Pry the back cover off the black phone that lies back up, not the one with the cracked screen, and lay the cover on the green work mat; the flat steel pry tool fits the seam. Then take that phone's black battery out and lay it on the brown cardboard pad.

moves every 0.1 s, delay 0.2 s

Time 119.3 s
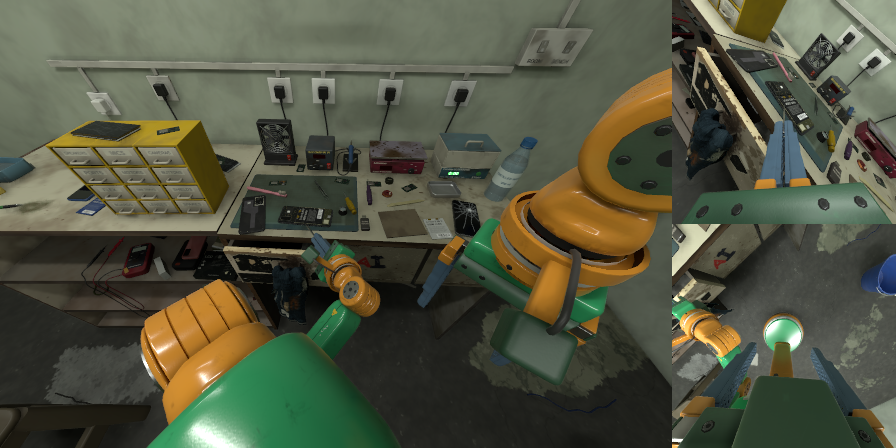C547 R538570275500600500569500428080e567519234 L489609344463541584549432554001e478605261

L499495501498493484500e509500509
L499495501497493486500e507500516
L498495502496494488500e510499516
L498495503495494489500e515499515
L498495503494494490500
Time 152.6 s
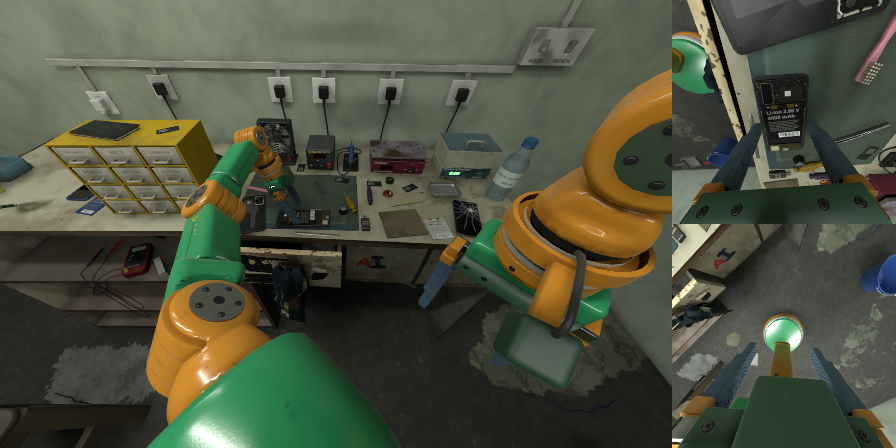C548 R539570274500600500569500428080e567519233 L475615369531595502498499600067e453561317

L500508498
L500506497
L500504497
hold
L500502498
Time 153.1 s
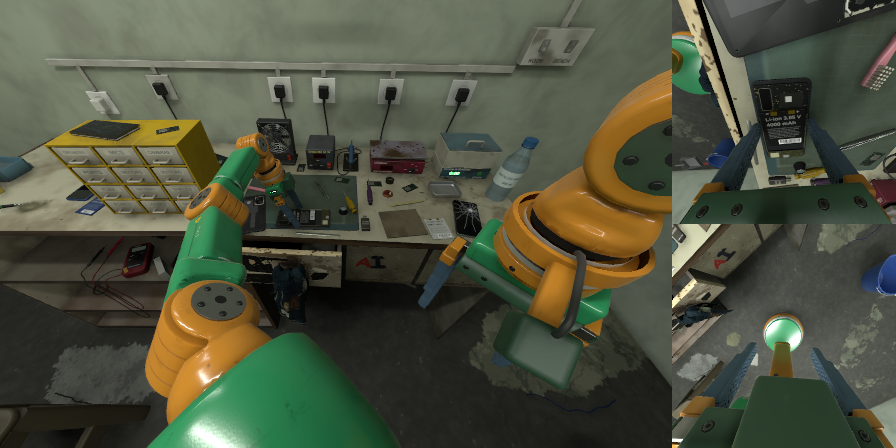C548 R539570274500600500569500428080e567519233 L475618369531595502498499600067e453562317

hold
hold
L500500498501500501489
L500499498
L500499498500500500500
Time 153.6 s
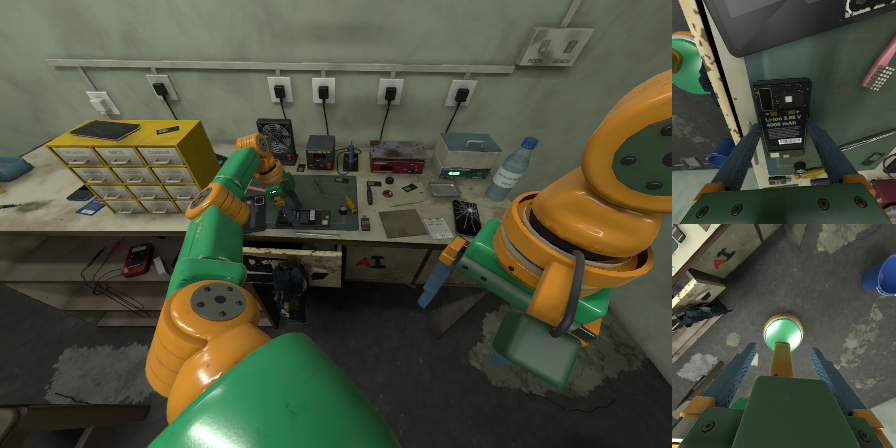C548 R538570274500600500569500428080e567519233 L475618369531595502498499600061e453562317

L500499498500500500492
hold
hold
hold
hold
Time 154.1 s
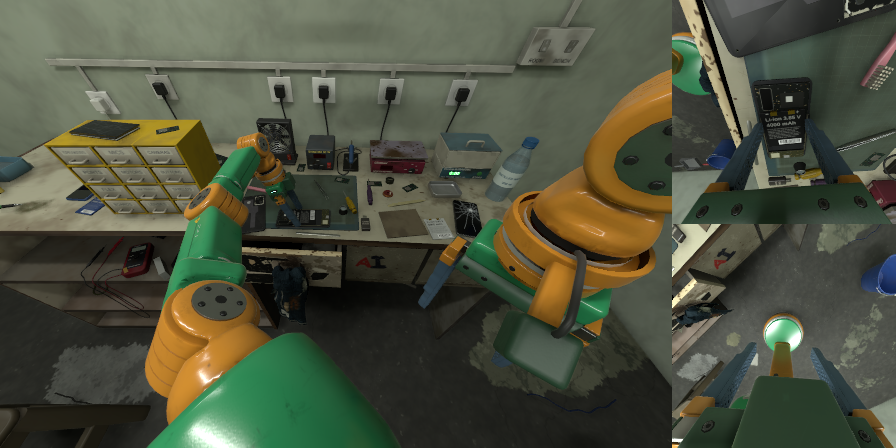C548 R539570274500600500569500428080e567519233 L475618369531595502498499600061e453562317

L500499498500500500510
L500499498500500500504
hold
L500501497499500500500
hold
hold
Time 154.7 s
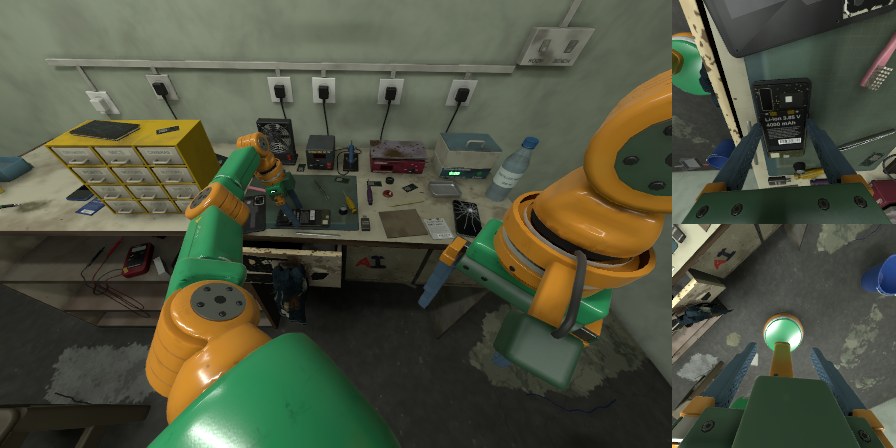C548 R539570274500600500569500428080e567519233 L474618370530595502498499600065e454562317

hold
L500500497500500500492
hold
L500500498
L500500498500500500492
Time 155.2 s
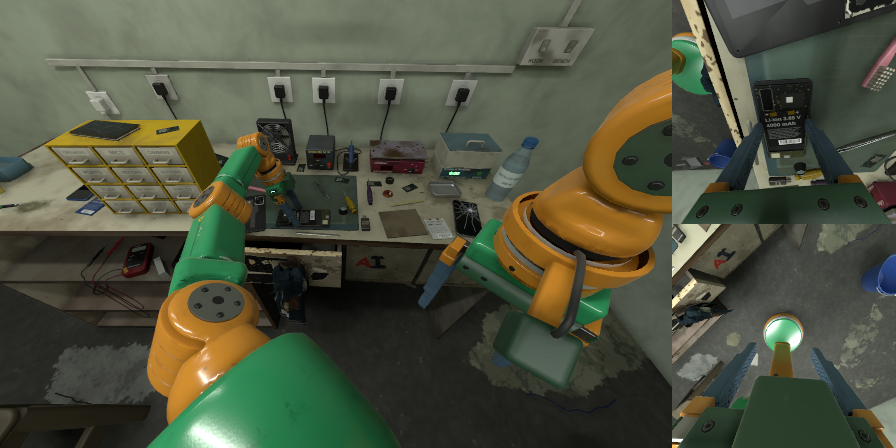C548 R539570274500600500569500428080e567519233 L474618369531595501498500600061e455562317

hold
hold
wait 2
L500497498
L500494498
L500490497
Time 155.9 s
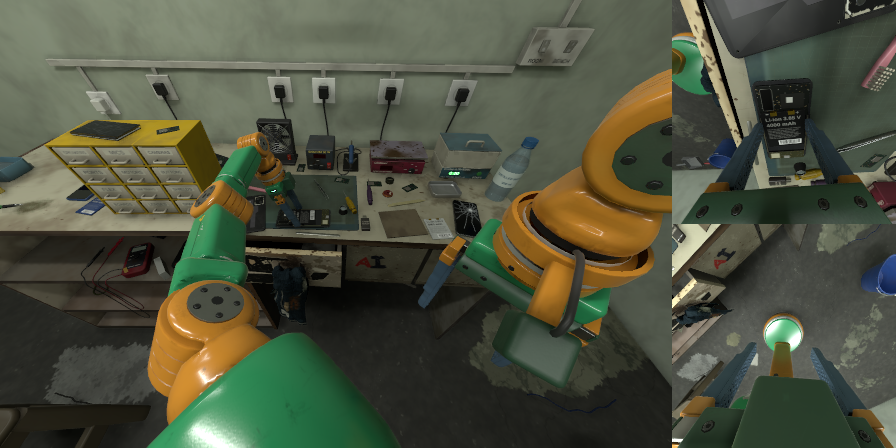C548 R539570274500600500569500428080e567519233 L474618370531595501498500600061e455561318

L500488497
L500489497
L501492497
hold
hold
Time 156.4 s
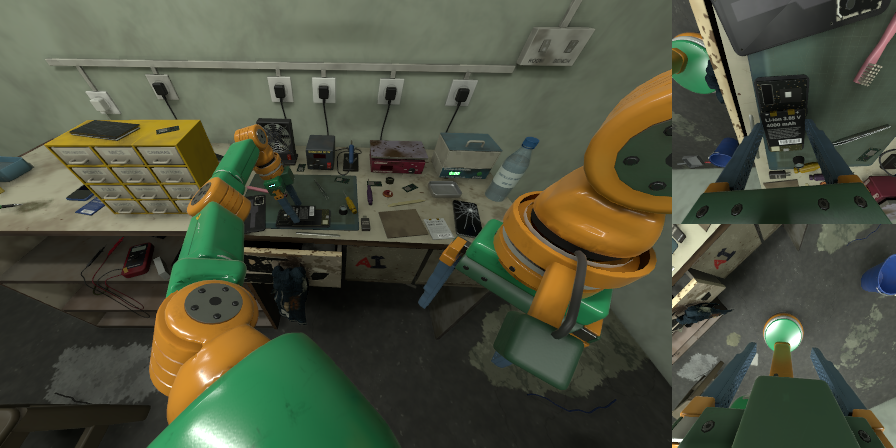C548 R539570274500600500569500428080e567519233 L474613370530595501498500600061e455560318

hold
L501496497
L502493497
L506489497500499499500
L512486497500498499500
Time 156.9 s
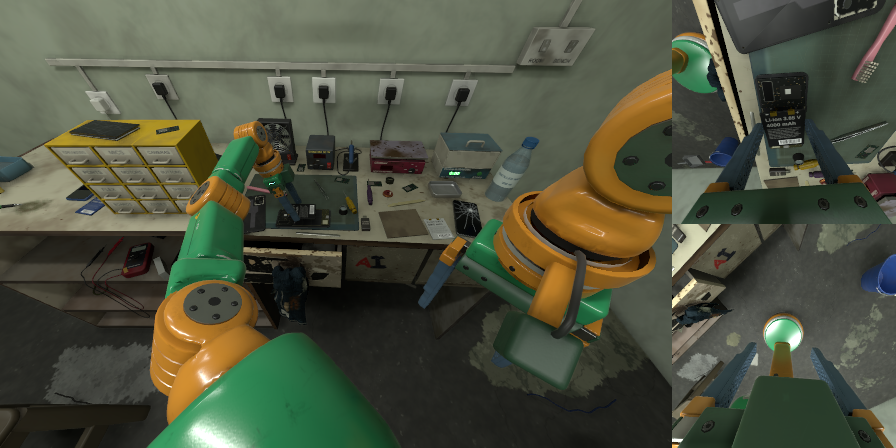C548 R539570274500600500569500428080e567519233 L475611369530595501498500600061e455559318

L521485496500496499500
L531487495500494499500
L539492494500492498500
L544496494500491498500
L546500494500490498500
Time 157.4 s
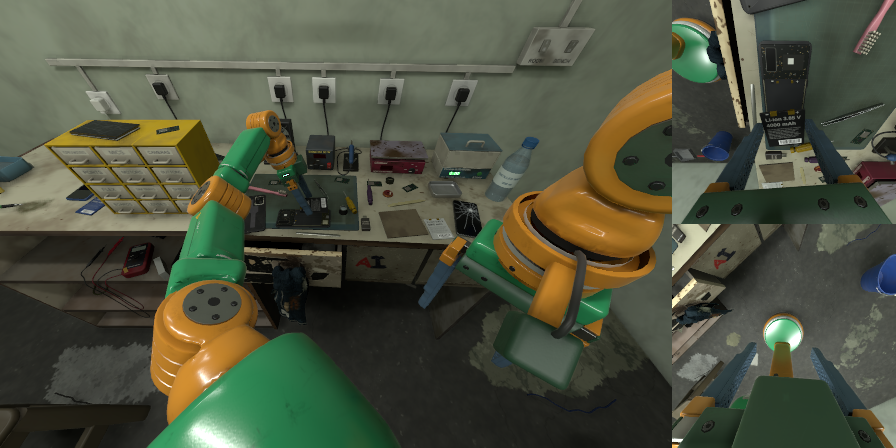C548 R539570274500600500569500428080e567519233 L488605368531595504488500599061e456560318

L547502495501490497500
L548503495500490497500
L548502495500490498500
L548503494500490498500
L548503494501490498500
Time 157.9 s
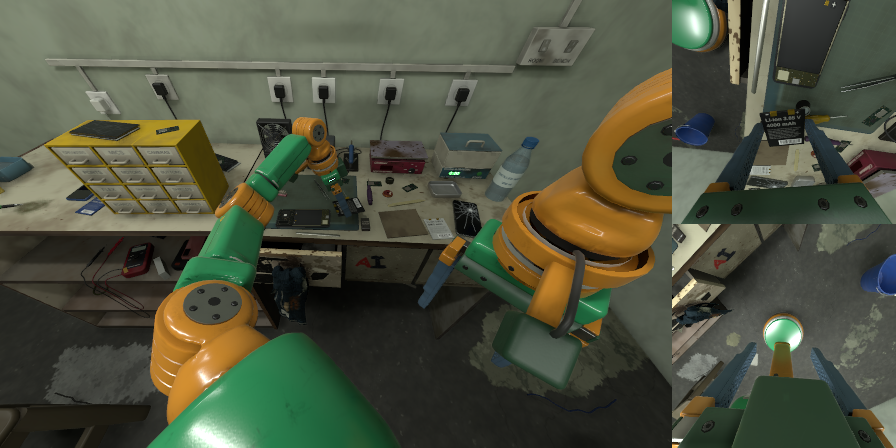C548 R538570274500600500569500428080e567519233 L513606366531594510470500595061e466564319

L548503495501490498500
L546503495500490498500
L542505495500491498500
L536508496501493498500
L527512496501495499500
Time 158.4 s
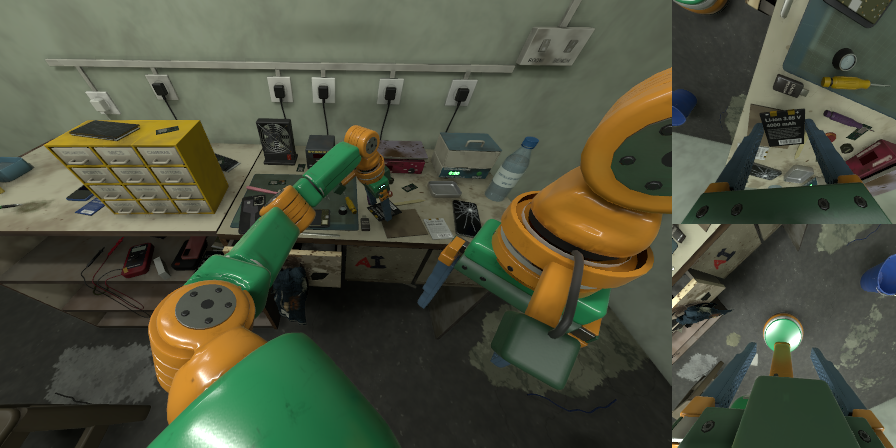C548 R538570274500600500569500428080e567519233 L538608364531594516453500588061e484565318

L518515497501497499500
L510517498
L505516497
L501513497500500500500
L500509498
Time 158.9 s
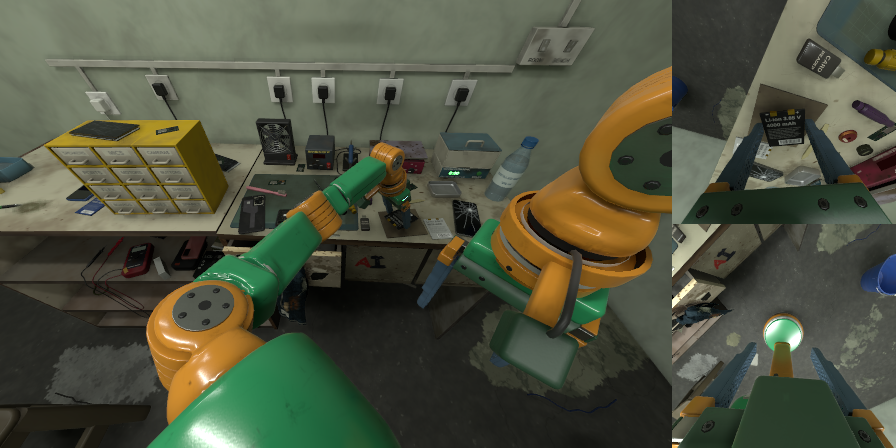C548 R538570274500600500569500428080e567519233 L547616363532593519449500586061e492566315

L500505498
L500502498
L499502498
hold
hold
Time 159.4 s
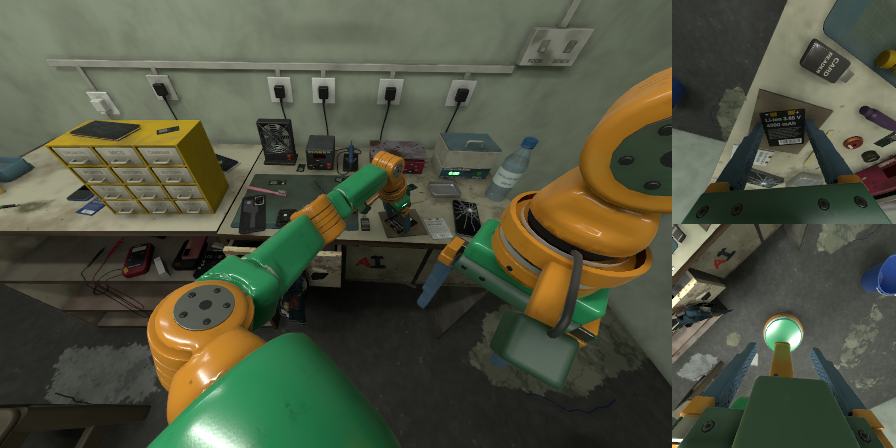C547 R538570274500600500569500428080e567519234 L548619364531593519449499586061e494566315

hold
L500501498499499500510
L500499498499499500506
L499498498
L499495498
L499489497
L498483496500500500513
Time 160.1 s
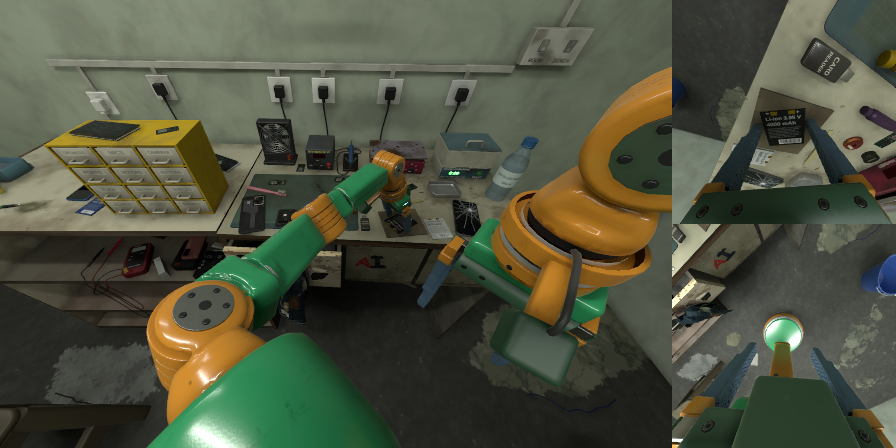C548 R538570274500600499569500428080e567519233 L548618364531593519448500585067e493566315

L495476492
L492471488e483497506
L489471485e481496507
L488475483500501500500
L491482485
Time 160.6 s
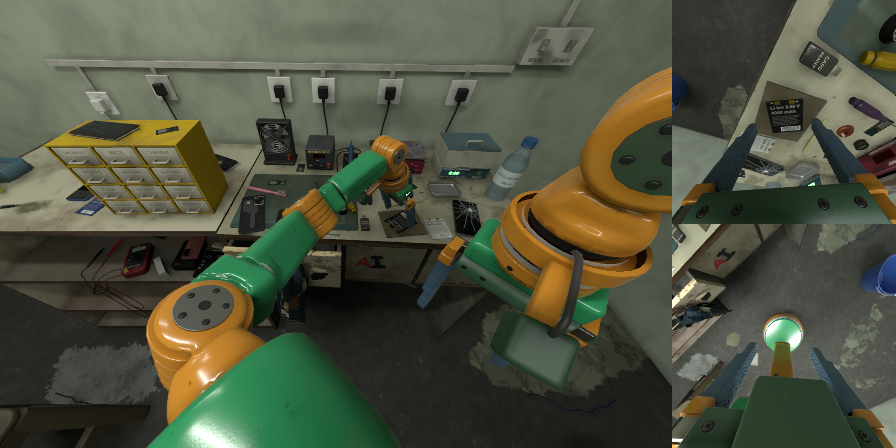C548 R538570274500600500569500428080e567519233 L545607361531593519448500585080e487564318

L494489489
L496494493
hold
hold
hold
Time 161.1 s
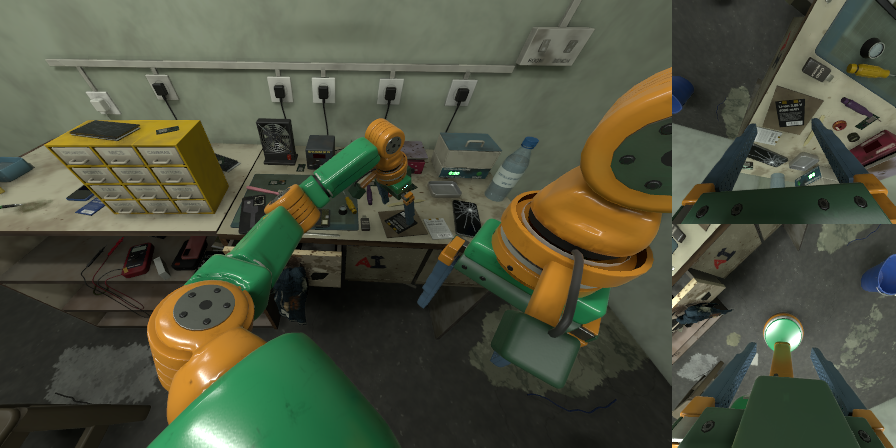C548 R538570274500600500569500428080e567519233 L541600355531593519449500586080e483564319

hold
hold
hold
L500500499
hold
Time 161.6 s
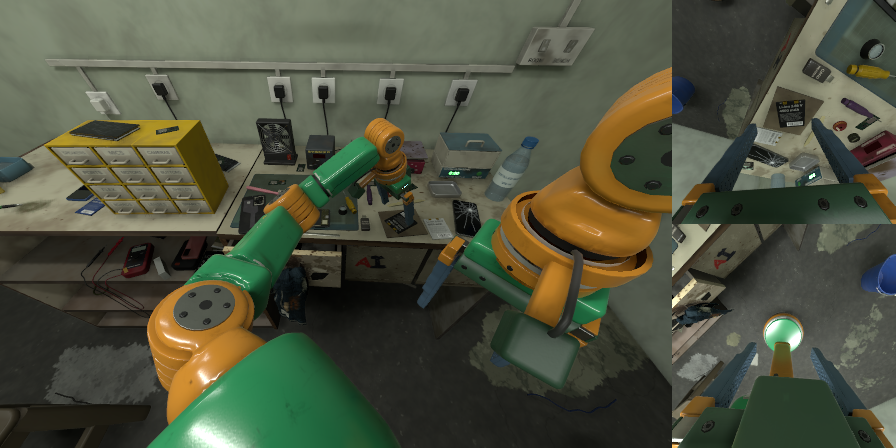C548 R538570274500600500569500428080e567519233 L541600355531593519449500586080e483564319

hold
hold
hold
hold
hold
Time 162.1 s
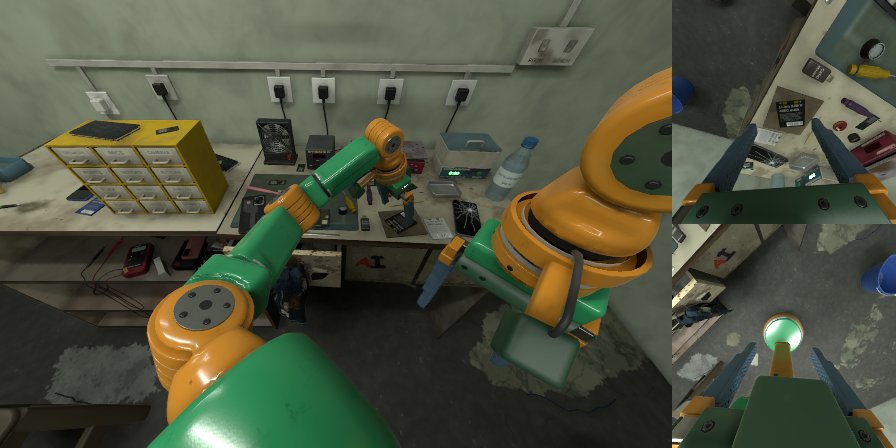C548 R538570274500600500569500428080e567519233 L541600356531593519449500586080e483564319

done
